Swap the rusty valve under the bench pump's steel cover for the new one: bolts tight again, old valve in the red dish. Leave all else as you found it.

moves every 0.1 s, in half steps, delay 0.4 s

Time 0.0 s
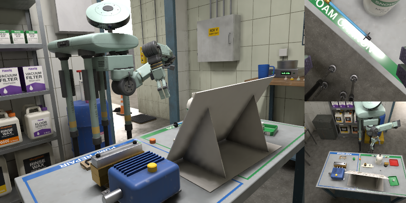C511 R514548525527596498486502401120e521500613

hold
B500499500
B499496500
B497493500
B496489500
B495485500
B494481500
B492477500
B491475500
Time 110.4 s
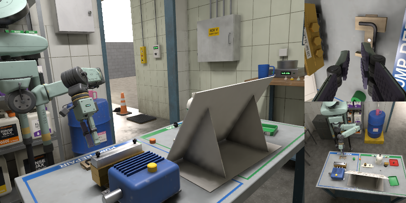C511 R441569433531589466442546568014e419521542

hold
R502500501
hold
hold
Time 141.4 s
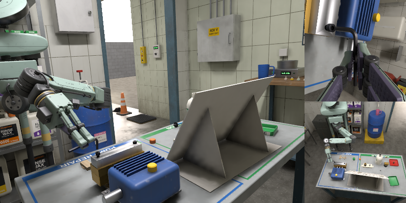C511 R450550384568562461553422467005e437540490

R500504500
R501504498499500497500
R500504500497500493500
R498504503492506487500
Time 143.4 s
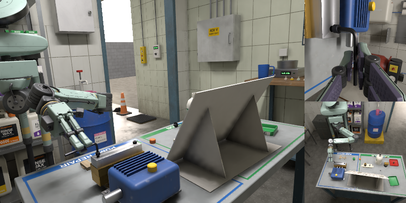C511 R448554386567548443536412467009e436547504

R493496507e499490504
R487490513502500501500
R481480514511504502500
R482474509524508504500
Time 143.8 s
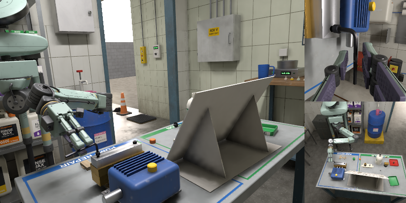C511 R448554386567548443536413467022e436547504

R487470501540518508500
R494468491553526512500
R499468487559532516500
R502470482558536518500
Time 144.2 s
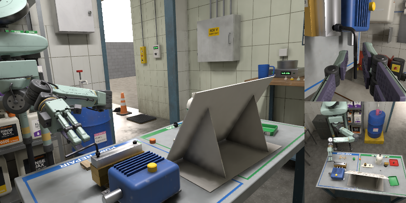C511 R445552388566550444536414465022e436545505

R520480475554540520500
R538490465551542520478
R554504459546542521500
R560516458540540520500
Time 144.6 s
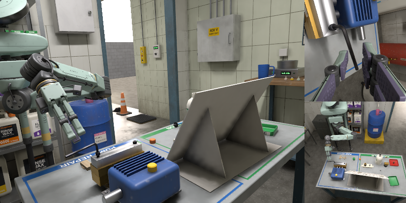C511 R444545387550575457532438429022e437529497

R546540471527528514500
R525556485514514507500
R511558495
R503544499
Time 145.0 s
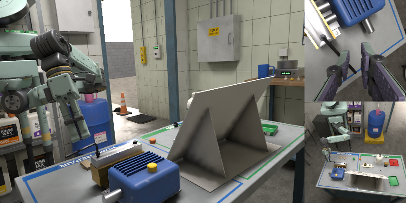C511 R450543381530591473517467407017e435519482

R483524503
R465508505
R454502510
R450500520
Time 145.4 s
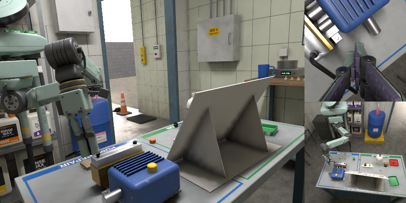C511 R457554377520596482506481402000e434521473

R445502538e506510531
R448500559
R462502585
R485500604e500484604
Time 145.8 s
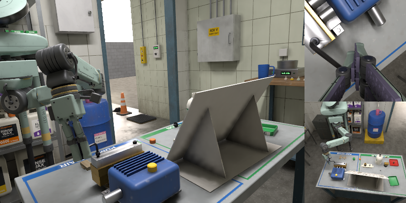C511 R450556378521596482506480402000e435523476

R523502608e494484612
R558500595
R591500565
R608500530
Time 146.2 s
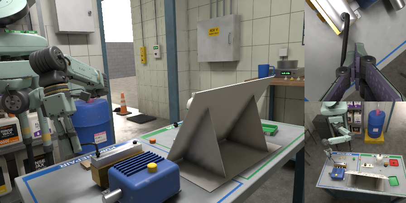C511 R440556391521596481506480402000e436525486

R609500485
R595500446
R567500412
R533500394
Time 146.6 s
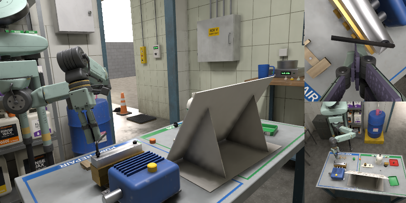C511 R454556408520596481506480402000e435524505

R489498388
R452498397
R415498425
R396500458
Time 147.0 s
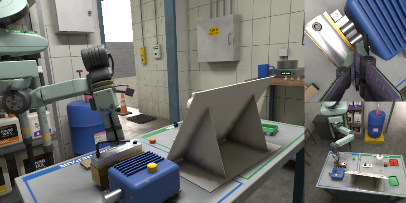C511 R470556399519597482507481402000e436523494

R391500503e503504514
R399500542
R424502579
R457502602
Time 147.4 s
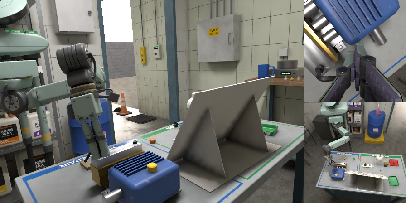C511 R462556379520596482506481402000e435520476

R501502609
R537500605
R576500583
R598500552
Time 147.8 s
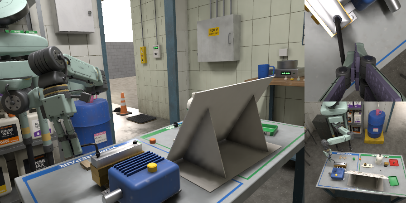C511 R441556388521596482506480402000e436521484

R611502508
R606500468e508502450
R583498431
R555498405
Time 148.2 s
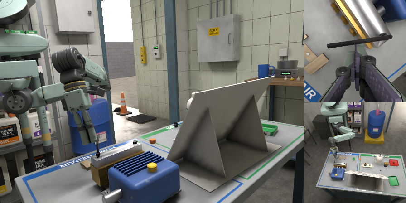C511 R450556407521596481506480402000e435523504

R512498390
R474498388
R433500411
R407498437
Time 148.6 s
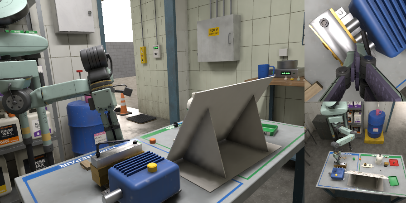C511 R469556399519596482506480402000e436524497

R399498475
R405500505
R424502530
R443502541e506510541
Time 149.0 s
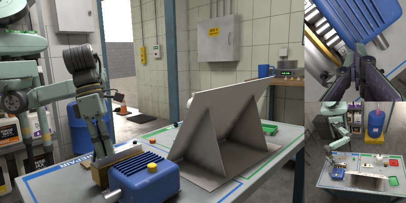C511 R462557380520596482506481402000e435522477

R464502539
R479502531
R489500519
hold
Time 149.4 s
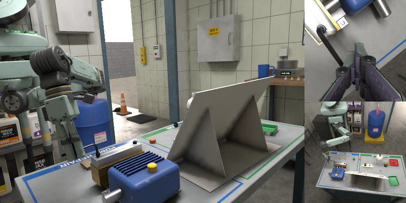C511 R445556381521596482506480402000e435521479

hold
hold
R498500511
R494500523
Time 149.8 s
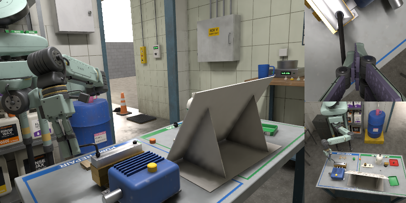C511 R440556387521596482506480402000e436522485

R495500540
R499500555
R515500571
R535500577
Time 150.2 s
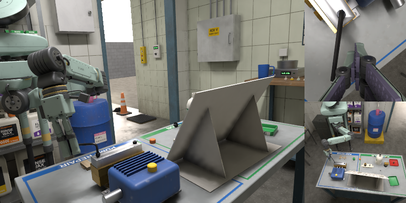C511 R440557387520596482506480402000e436522485

R562500569
R587502554502500501500
R600500520
R604500489
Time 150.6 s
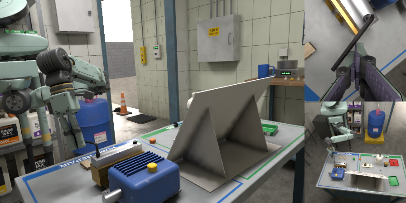C511 R441556398521596482506480402000e436523496

R590500450e507498440
R570500422e507496411
R536500401
R503498396
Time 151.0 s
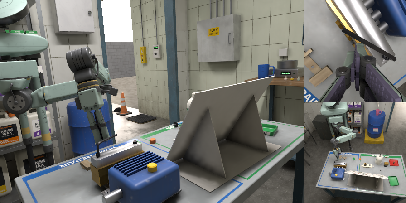C511 R459556408519596482506480402000e435525505

R465498399
R434498412
R407500441
R398498476
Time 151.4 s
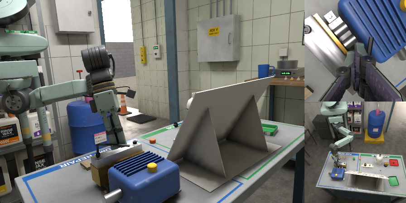C511 R471557393519597483507481402000e436524489

R398500518
R409500549
R433502580e509516572
R463502598e507518589
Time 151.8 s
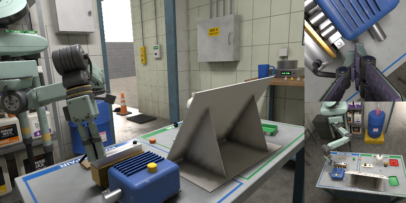C511 R457557378520596483506481402000e435522475

R501502605
R533500600
R567500579
R591500555
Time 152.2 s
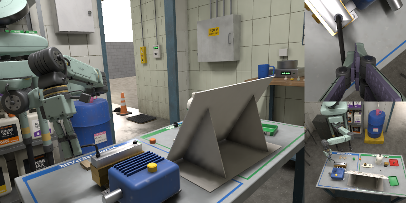C511 R441557389521596482506480402000e436522484

R604500518
R602500482
R588500446
R568500418
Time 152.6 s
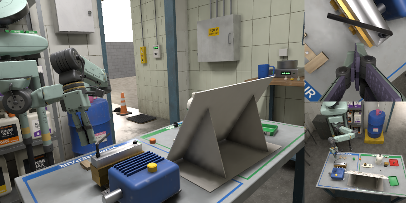C511 R449557407520596481506480402000e436526503

R531500400
R499498395
R460498403e492496415
R429500416
